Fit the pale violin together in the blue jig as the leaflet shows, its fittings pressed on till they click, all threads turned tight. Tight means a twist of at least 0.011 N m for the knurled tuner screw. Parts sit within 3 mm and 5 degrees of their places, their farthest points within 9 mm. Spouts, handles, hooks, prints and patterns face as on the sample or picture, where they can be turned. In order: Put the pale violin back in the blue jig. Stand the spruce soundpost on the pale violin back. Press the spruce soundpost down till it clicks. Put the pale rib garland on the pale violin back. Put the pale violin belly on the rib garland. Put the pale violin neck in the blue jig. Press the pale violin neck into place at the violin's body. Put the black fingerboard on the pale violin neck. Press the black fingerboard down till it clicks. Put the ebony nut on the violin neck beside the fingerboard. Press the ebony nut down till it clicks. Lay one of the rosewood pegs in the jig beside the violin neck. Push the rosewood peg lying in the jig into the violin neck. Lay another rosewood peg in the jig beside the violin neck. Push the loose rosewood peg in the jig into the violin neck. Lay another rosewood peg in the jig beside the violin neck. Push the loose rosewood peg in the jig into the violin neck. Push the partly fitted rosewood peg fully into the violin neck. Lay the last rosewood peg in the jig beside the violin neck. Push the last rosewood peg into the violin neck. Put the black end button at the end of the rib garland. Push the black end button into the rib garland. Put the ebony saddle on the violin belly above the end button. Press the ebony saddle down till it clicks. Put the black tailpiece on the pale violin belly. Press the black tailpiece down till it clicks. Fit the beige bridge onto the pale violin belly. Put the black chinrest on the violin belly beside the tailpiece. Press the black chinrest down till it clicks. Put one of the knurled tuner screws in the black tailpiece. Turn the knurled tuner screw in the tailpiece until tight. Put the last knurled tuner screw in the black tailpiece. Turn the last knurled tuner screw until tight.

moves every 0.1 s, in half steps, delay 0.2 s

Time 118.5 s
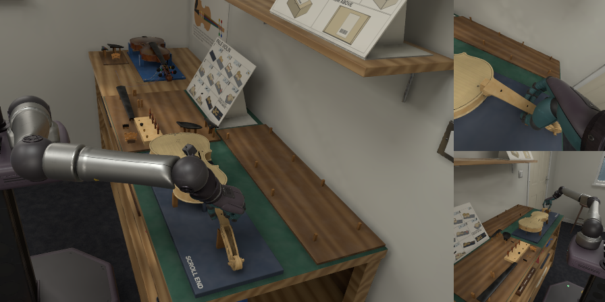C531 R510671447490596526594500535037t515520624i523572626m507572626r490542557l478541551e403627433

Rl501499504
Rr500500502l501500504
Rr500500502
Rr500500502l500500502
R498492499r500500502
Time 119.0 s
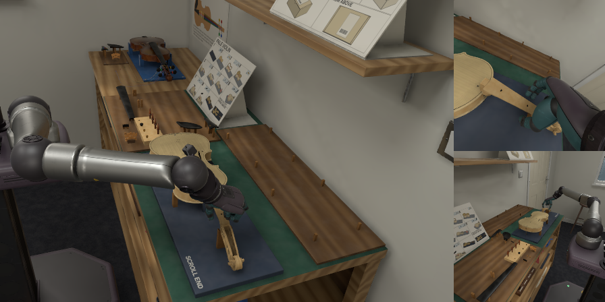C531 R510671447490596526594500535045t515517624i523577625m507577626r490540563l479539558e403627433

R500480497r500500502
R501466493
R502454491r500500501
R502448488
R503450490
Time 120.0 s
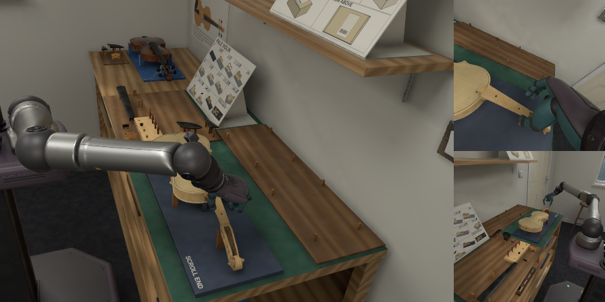C531 R511660444490596526594500535045t515517624i523577625m507577626r490540566l478539560e405622435

hold
Rt500499501i500503500
Rt500487501i500517498m499509499r500499505l501500501
Rt499468497i499535492m499523497r498509529l501500515
Rt499457487i498543485m498540490r496544547l497521540
Rt499462483i497531487m498542484r496577536l490560539
Rt499479486i499519489r499577507l490583506
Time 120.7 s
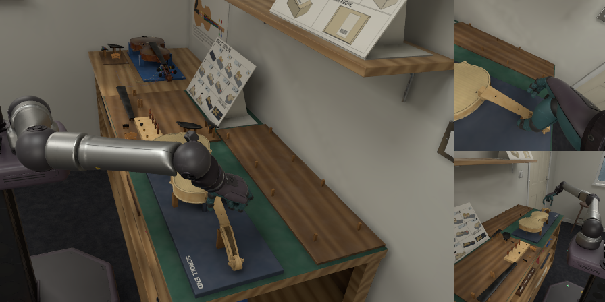C531 R511660444490596526594500535089t515494624i523603621m506594624r490543587l480538570e405622435

Rt501491492m499513492r502547490l492560486
Rt501497496r502519491l499527481
Ri500501499m500502499r501507496l501507492
R496496505498496499500l501504495
R493496512498488496500
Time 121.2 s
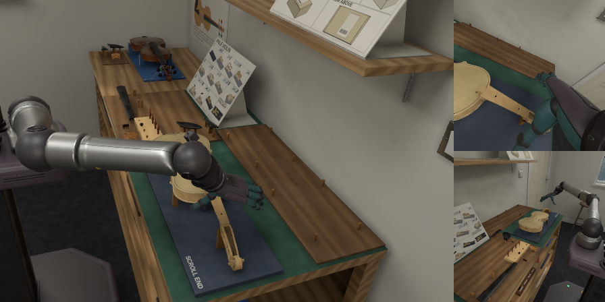C531 R511660444490596526594500535096t515464607i521630607m504630609r488629606l468622587e405622435

R488496524497476495500e506514499
R484496536495464493500
R481494543494456495500
R480494548492452494500
R480494548492452494500
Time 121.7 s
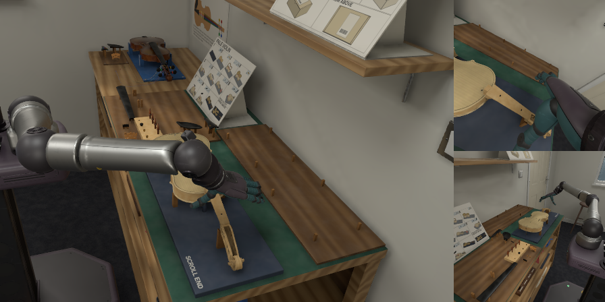C531 R509660448489597523588499547096t515464606i521630607m504630608r488631604l469625583e406624435

R478494546493450492500
R478494546493450492500
R478494549493450492500
R478494549493450492500
R477492548492452494500
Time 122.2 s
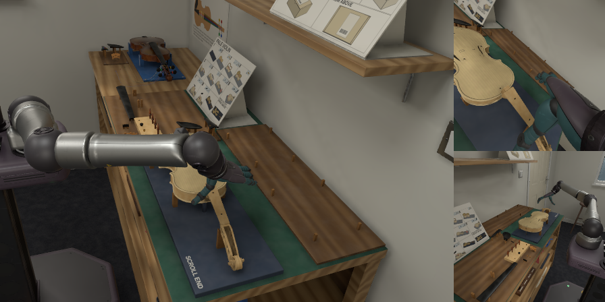C531 R505659457488598514567498574096t515464606i521630607m504630608r488631604l469625583e410624438

R477492548492452494500e520504513
R477494548492452494500
R477494548493450492500
R477494548493450492500
R477494548493450492500
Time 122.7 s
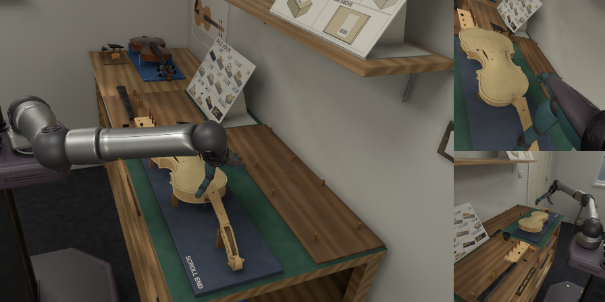C531 R502658466489599505539500592096t515464606i521630607m504630608r488631604l469625583e414624440

R475494547492450494500
R477494548492450494500
R477494548492452494500
R476494545493452492500e519498515
R475494547493452492500e517500514
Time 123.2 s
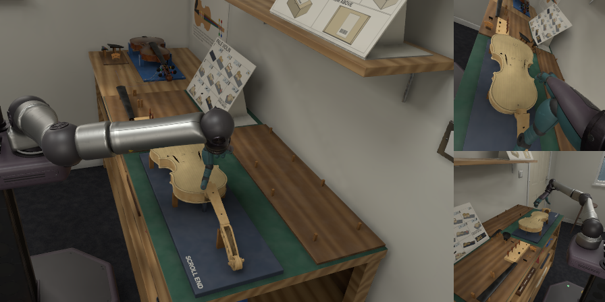C531 R498657474494600497508503600096t515464606i521630607m504630608r488631604l469625583e416622443

R475496547493450492500
R475500547492450494500
R479514542494456495500
R483532530495468496500
R489544517497482497500
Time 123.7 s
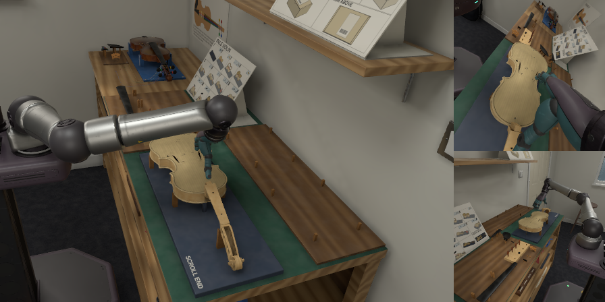C531 R494657484502600491472509595096t515464606i521630607m504630608r488631604l469625583e420621446

R492544509
R496534505
hold
hold
R497502500
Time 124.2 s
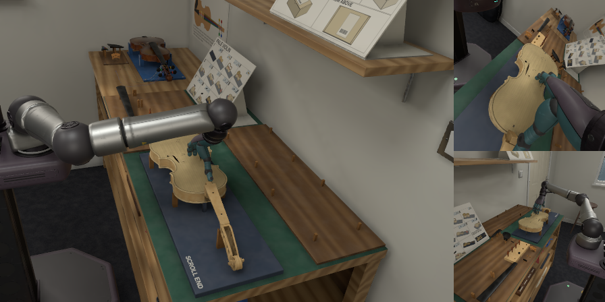C531 R492664487504599489462511592096t515464606i521630607m504630608r488631604l469625583e421624446

hold
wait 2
R497504503
R497510503501498498500
R497514503e504516498
R497514503503498500500
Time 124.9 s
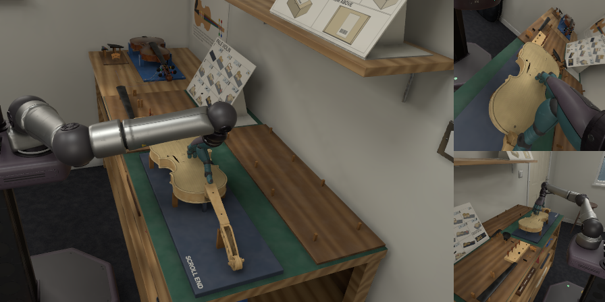C531 R492666487504599489462511592096t515464606i521630607m504630608r488631604l469625583e421625445

R496514505504500501500
R496514505506500502500
R496514505506500502500
R496516505507500503500
R496520505509500505500
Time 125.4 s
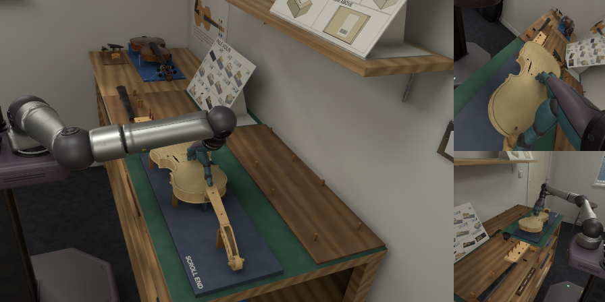C531 R492668487504600492461509592096t515463605i521630607m504631608r488631604l469625583e421627445

R495522506513500506500
R495524506515500507500t500502502
R495526506517500508500m500499501
R497530507518500509500
R495530509518500509500t501502503
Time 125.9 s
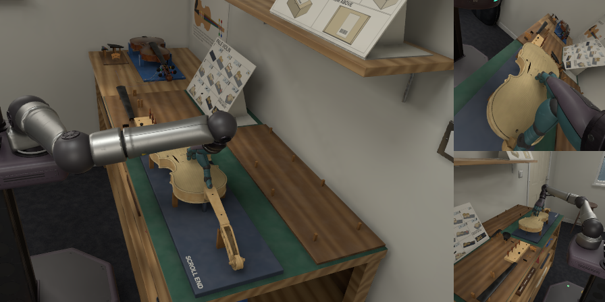C531 R492670488502600498461503592096t515463604i521630607m504631607r488631604l469625583e421630445

R495532509518500509500t501503504
R497532507
R495528506512500507500
R496528505m500498502
Rt501504505
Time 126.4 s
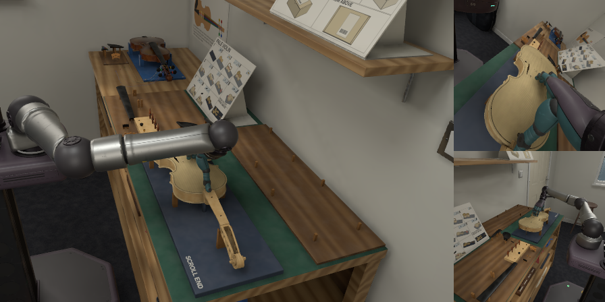C531 R491671489499600505461495592096t515462604i521630607m504631607r488631604l469625583e421633444

Rm500498503
Rt501505505m500497503
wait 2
R496518505505498504500m500496504
R497510503503498503500t501505506i499499500m501495504
R497498503500500503500
R499486502499500502500
R498468499499500502500i500501500m501495503e503488505
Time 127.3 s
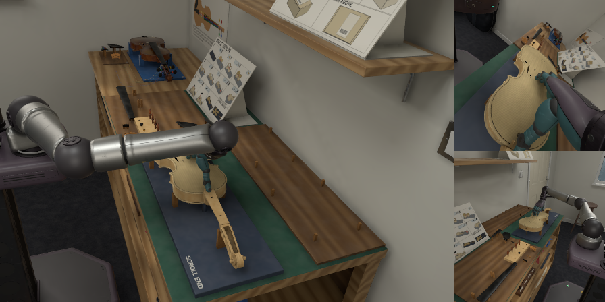C531 R491671489499600505461495592096t516463605i521629607m503632608r488631604l469625583e421632445

R500450497t500504503m500497501
R499444494m500502498e501468508
R499448494t499498497e500456510
R498466496t499497497
R498480499m500501499
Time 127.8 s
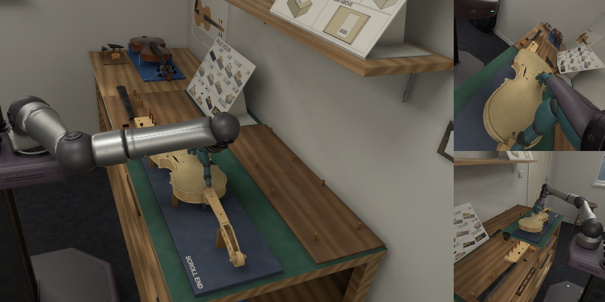C531 R492664489499600504461496592096t516467610i520630607m504628610r488631604l469625583e422627446

hold
Rt500499499
hold
hold
Rt505502502i501500500m500501500
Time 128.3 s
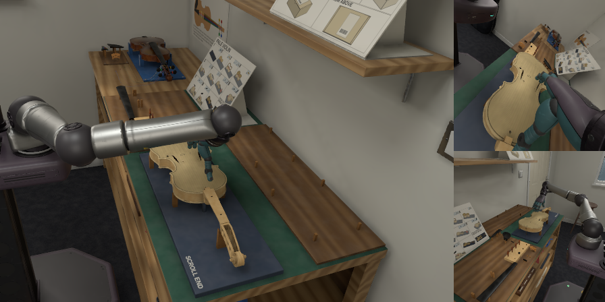C531 R492661488498600504461496592096t515464606i520630607m504630608r488631604l469625583e422625447

Rt533523510i502504497m500505500r500501500
Rt559556505i504508494m500512500r498503500l499500500
Rt560587486i505511492m500515498r497508497l496499501
Rt527600465i504507495m500516494r496509496l493498502
Rt483586462i502503497r497509495l493499500
Rt471551476i501502498l495499500
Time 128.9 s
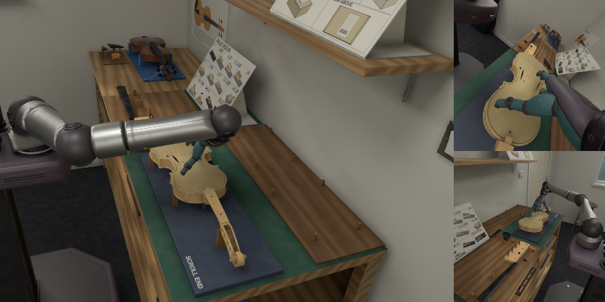C531 R492661488498600504461496592078t588552597i526641599m504649605r485639601l465623586e422625446

Rt479520491i499498502m500499501l498499500
Rt493497505i494480518m499482514r500493506
Rt492479514i490448530m499429521r502450522l501480512
Rt483465513i493420523m501400488r505408502l509440509
Rt471457502i497429508m503419459r507412462l515424481
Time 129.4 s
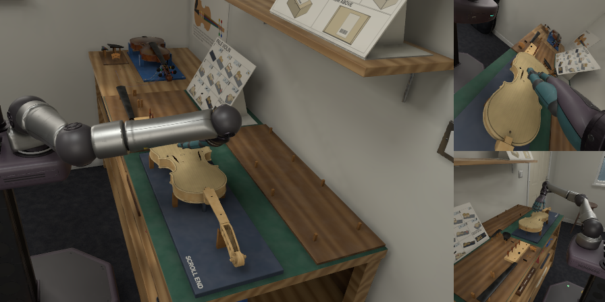C531 R492661488498600504461496592013t557594583i520620617m503624621r483628611l461615594e422625447

Rt472464493m502465457r505451451l513447457
Rt482478494i501486497m501493480r502488470l509481466
Rt490489496i501493498m500498493l503498487
Rt496498498i500495499m500500495r500500494l501500495
R500500497501504498500t497498499i500498499
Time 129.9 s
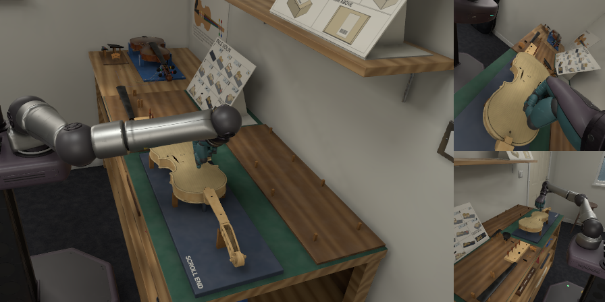C531 R492661488498600504461496592000t524546582i517550625m506543578r490540571l478538564e422625447

R502500491503514500500l500501497
R505500481506524499500
R507498472507536498500
R509498466508542499500
R510498465510546498500
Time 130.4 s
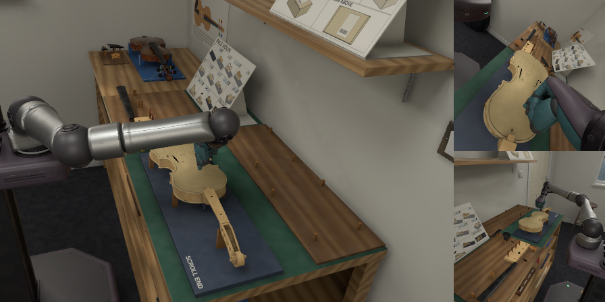C531 R493661486499600506471494595000t521544581i518546624m506544574r490540566l478539560e419625444

R510500465511546499500
R512500463511548499500
R512500463511548499500i499502501e451516466
R512500463511548499500e452518467
R509500463511548499500
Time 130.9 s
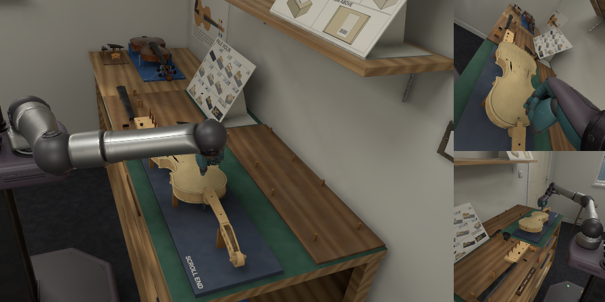C531 R496661479503599513503487599000t521544581i518546624m506544574r490540566l478539560e411627437

R510500462510548498500
R510500462510548498500
R510500465510548498500
R510500465511548499500
R510500465511548499500
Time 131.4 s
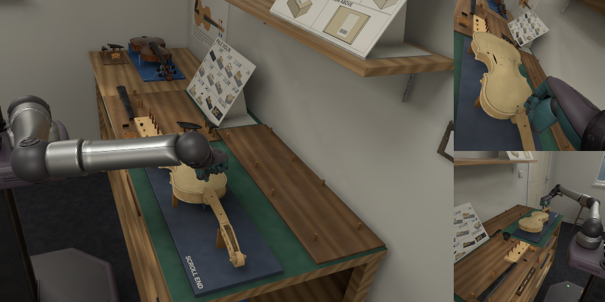C531 R498661471509598518535480592000t521544581i517548624m506544574r490540566l478539560e401629431

R510500465511548499500
R510500465510548498500e455502482
R509498463510548498500
R510498465510548498500
R510498465511548499500
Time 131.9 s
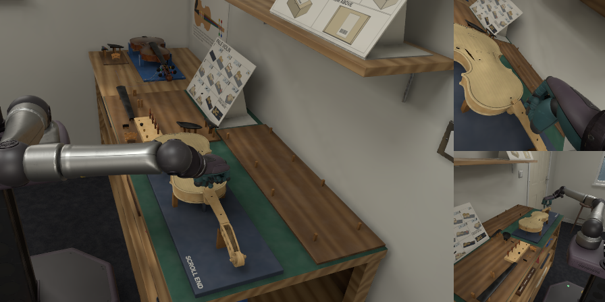C531 R501662464516596521562473574000t521544581i517548624m506544574r490540566l478539560e391629428

R510500465511548499500
R510502465510548500500
R509506466508546499500
R507514472508538499500
R505524481506526499500
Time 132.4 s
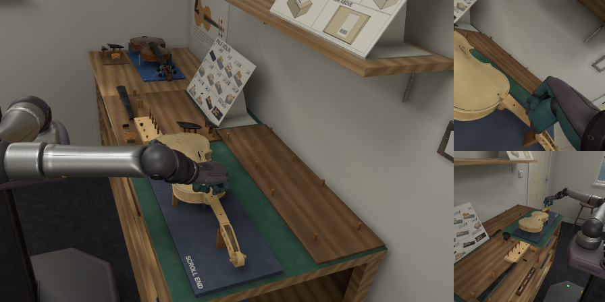C531 R504662457523595521582469547000t521544581i517548624m506544574r490540566l478539560e383625426

R502526491
hold
hold
hold
hold
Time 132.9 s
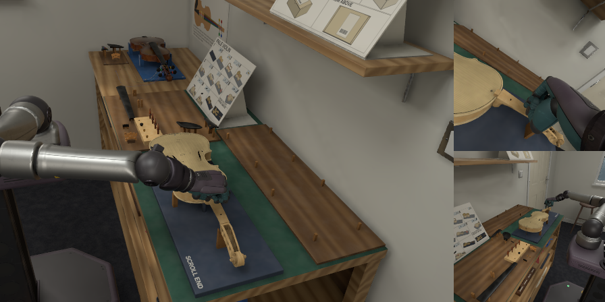C531 R505666454526594521587468537000t521544581i517548624m506544574r490540566l478539560e381624426

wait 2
R499504502498500499500e500512497
R500510503e500514497
R500514503
R500514503
R499514504
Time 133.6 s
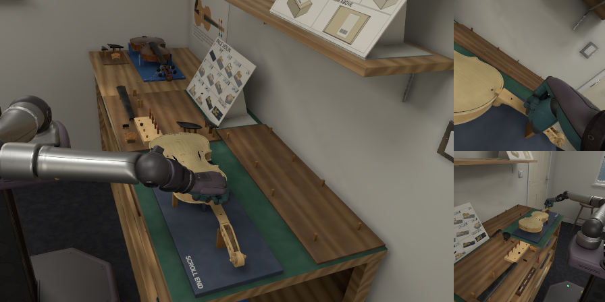C531 R505667454526594520587468537000t521544581i517548624m506544574r490540566l478539560e381625425

R497512503
R497514503
R499514502
R499516502500500500500
R499520502
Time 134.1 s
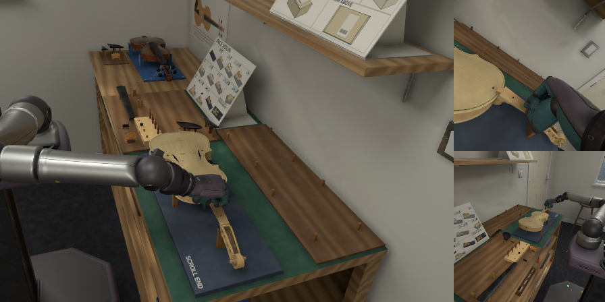C531 R505669455527594521587467537000t521544581i517548625m506544574r490540566l478539560e381626425

hold
hold
R500520503499500502500i500499500
hold
hold
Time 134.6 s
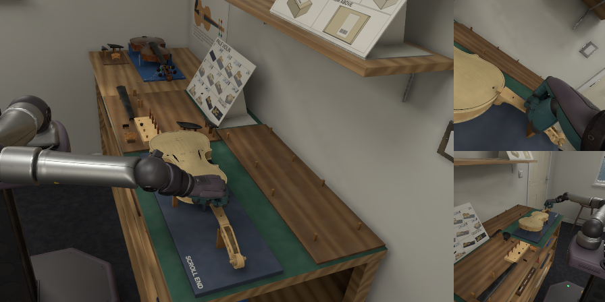C531 R505669455528594521587466536000t521544581i517548625m506544574r490540566l478539560e380627425

R500518503
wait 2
R500510503
R500500503
R500486503i500501500
R499470502
R497448503
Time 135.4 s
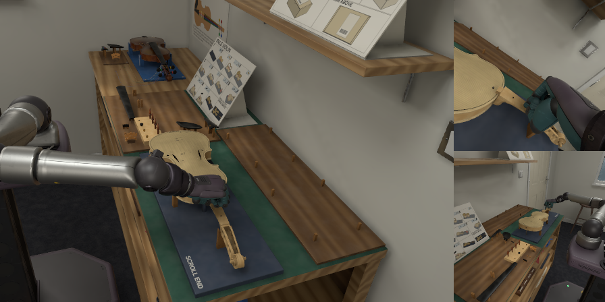C531 R505669455527594521587467537000t521544581i517547624m506544574r490540566l478539560e381627425

R497436503
R499440502i500502501
R499454502
R499470502
hold
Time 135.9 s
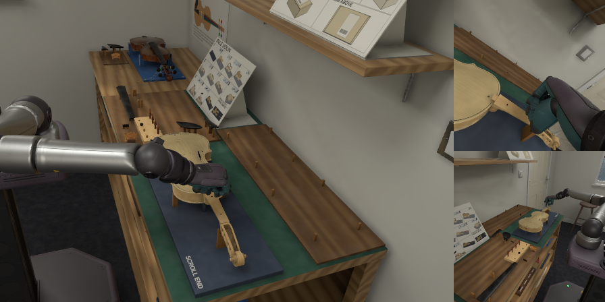C531 R505659455527594520587467537000t521544581i518547624m506544574r490540566l478539560e380620427

hold
hold
hold
R495508509
R492520517
R487536528e495510496
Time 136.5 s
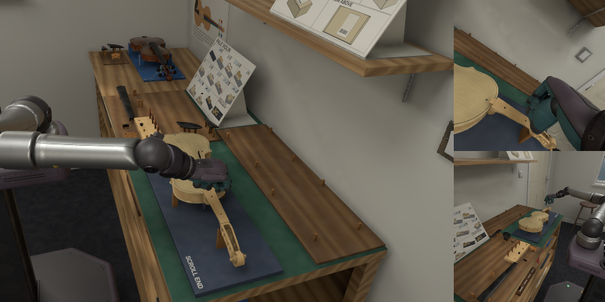C531 R505657455527594521587467537000t521544581i518548625m506544574r490540566l478539560e380619427

R485546532e489516494
R487548528
R491542518
R495532509
R497524503
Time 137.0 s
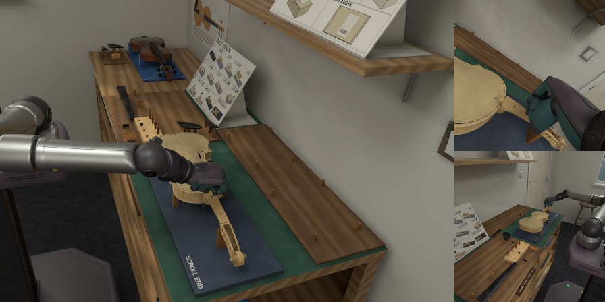C531 R503664459527594520587467537000t521544581i518548625m506544574r490540566l478539560e379621426

R499518502
R499516502
R499516502
R497520503i499499500
R499524502
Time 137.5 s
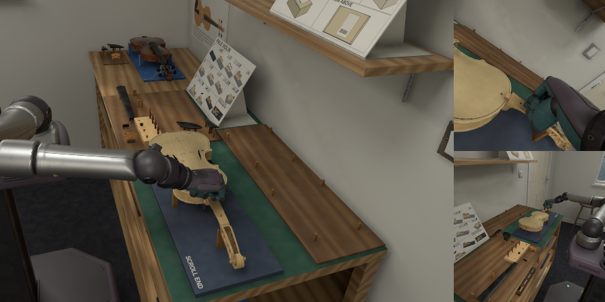C531 R503668460528594521587467536000t521544581i518548625m506544574r490540566l478539560e379623426

R499526502
hold
hold
Ri500497499
hold
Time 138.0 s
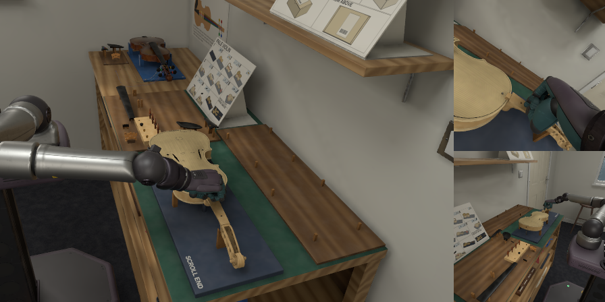C531 R503669460528594521587466536000t521544581i517550625m506544574r490540566l478539560e379624425

Ri500496499
hold
Ri500496499
hold
hold
R500518503i500496499
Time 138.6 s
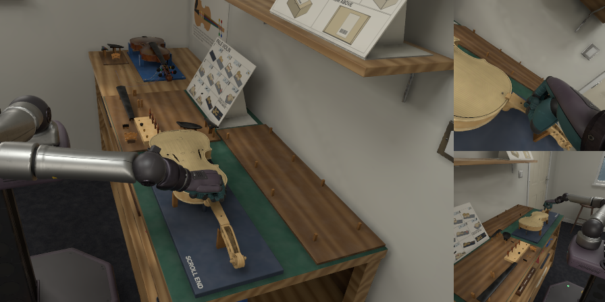C531 R503669460529593521587465536000t521544581i517549625m506544574r490540566l478539560e379625425

R500514503
R500508503
R500504503
R499500502
R499498502
R499496502
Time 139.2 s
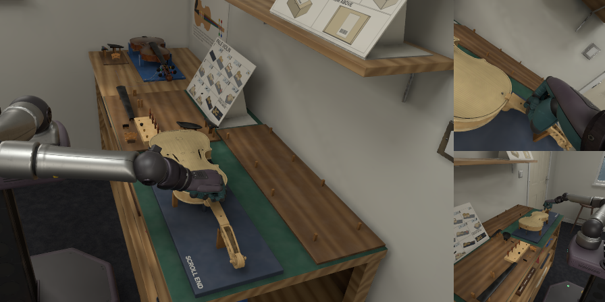C531 R503669460528594521587466536000t521544581i517547624m506544574r490540566l478539560e379624426

R499492502
R499490502
R499488502
R499480502
R499466502
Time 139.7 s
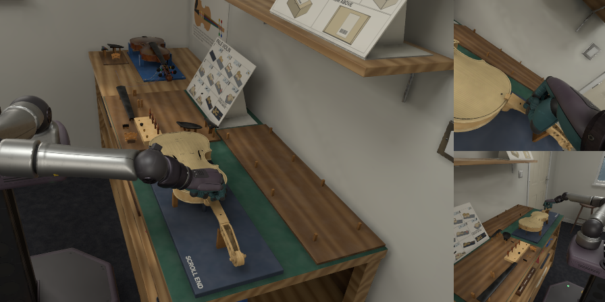C531 R503668460527594521587467537000t521544581i518545624m506544574r490540566l478539560e379623426

R499446502i500501500
R497430500e499472507
R499428502
R497438503
R499458502i499504502
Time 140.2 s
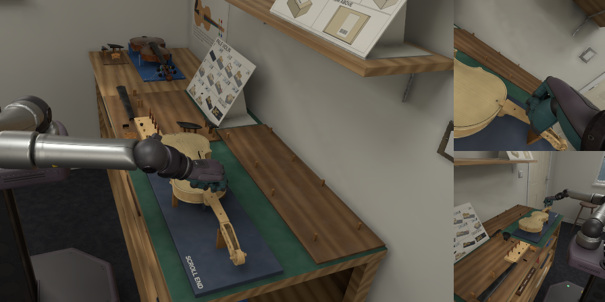C531 R503659460527594520587467537000t521544581i518545623m506544574r490540566l478539560e379619427

R499476502
Ri500502501
hold
hold
hold
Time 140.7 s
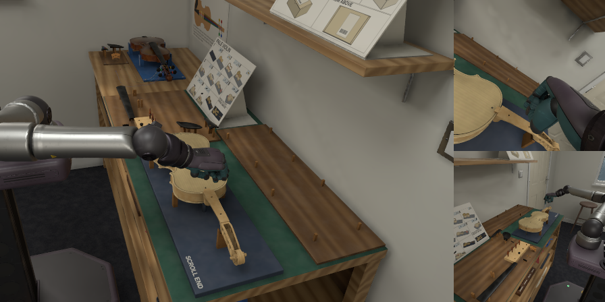C531 R503653460527594521587467537000t521544581i518548625m506544574r490540566l478539560e379615428

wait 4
Ri499501500
Rt499499512i498516504m500501506r500500501
Rt496484533i498544502m499514526r499503517l500499508
Rt496455540i501568489m498550540r497530544l498508531
Rt496428516i503564479m498571528r497566543l494544544
Rt496438495i503536482m499565507r499580519l490580519
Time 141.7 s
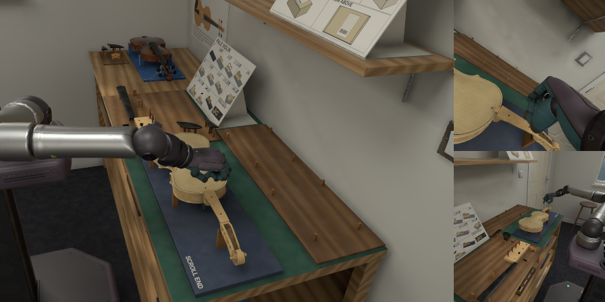C531 R503653460527594521587467537033t517528614i515591628m505560604r489544589l477538573e379616428

Rt498464485i504515488m500536494l494571494
Rt500487489m500518493l497540478
Rr500512493l501513488
R497500503499498502500l500506493
R498502506497488500500
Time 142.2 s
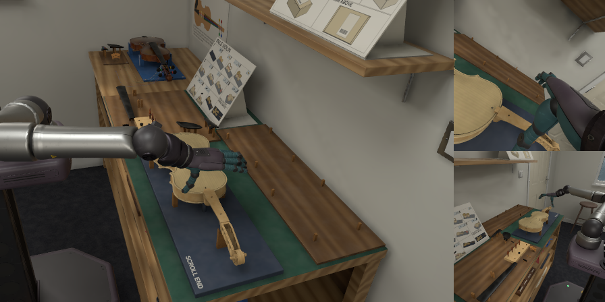C531 R503653460527594521587467537096t515464607i521629607m504629609r488626608l469623586e379616428

R495504509496478502500l500501499
R496508512494466501500
R494508513492458501500
R493510518490454500500
R493510518490452500500
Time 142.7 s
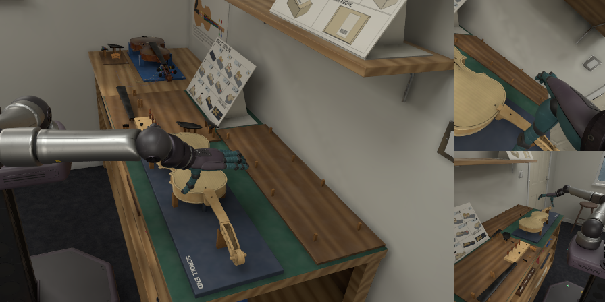C531 R502654462523595522580469551096t515464606i521629607m504630608r487631604l469625583e383621427

R493510518489452501500
R493510518490452502500e557528512
R493510518490452502500
R493510518492452501500
R492510517490452500500
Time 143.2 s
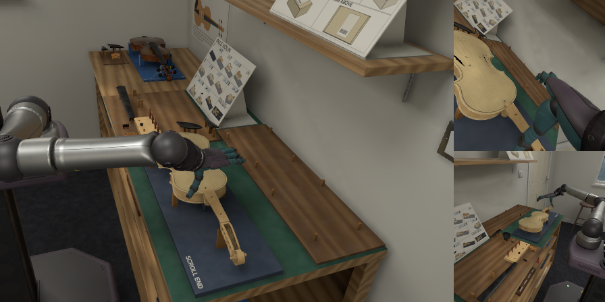C531 R501656465515597521559474576096t515464606i521629607m504630608r487631604l469625583e393626429

R492508517490452500500
R493508518489452501500
R493510518489452501500
R493510518489452501500
R493510518489452501500
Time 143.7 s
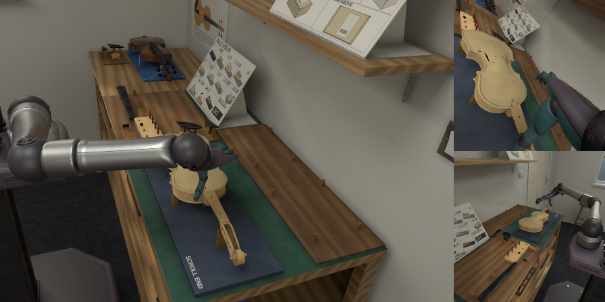C531 R500659468508598518531480593096t515464606i521629607m504630608r487631604l469625583e404628433

R493508518490452502500
R491508518490452502500e561502539
R491510518490452502500
R491510518489452501500
R493510518489452501500
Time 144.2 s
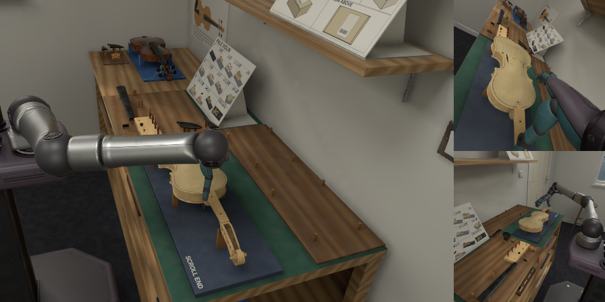C531 R499661471503599513502486599096t515464606i521629607m504630608r487631604l469625583e413627439

R493512518489452501500
R492520517490456500500
R492530517492462501500
R492536509493474499500
R495536506
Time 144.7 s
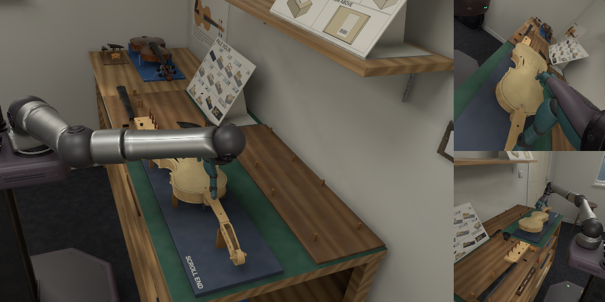C531 R497665474499600506468494594096t515464606i521629607m504630608r487631604l469625583e424627448

R496524502497494500500
hold
hold
hold
hold
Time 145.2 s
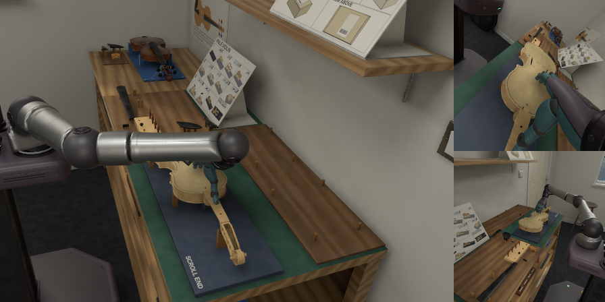C531 R497669474498600504462496592096t515464606i521629607m504630608r487631604l469625583e425628449

R497504503498500499500
R498510506
R498514506497498497500
R497514503494500498500
R497512503493500497500
R496514502493500497500e495508493
R497516503m501499502
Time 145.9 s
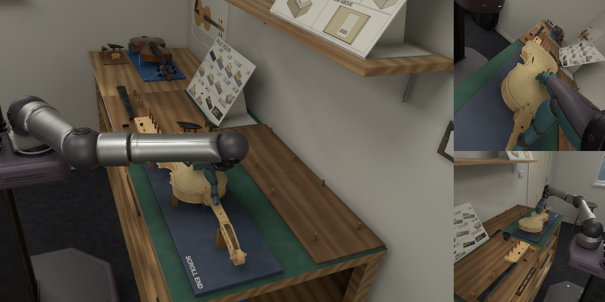C531 R497671475499600502461498592096t515464606i521629607m504631607r487631604l469625583e425629448

R497520503
R497522503496500499500
R499522502m501496505
Ri500500501m501494506
R499518502493498499500m501492507
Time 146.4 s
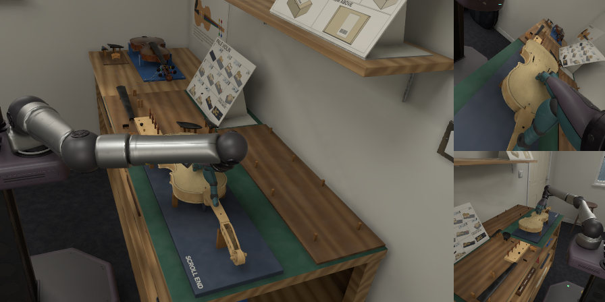C531 R497672475500600503462497592096t515463606i521630606m504635604r487631604l469625583e424630448

Rm501490507
Ri501498502m501489508
Rm501488508
Rt499501501i501497502m501487508
Rm501487509
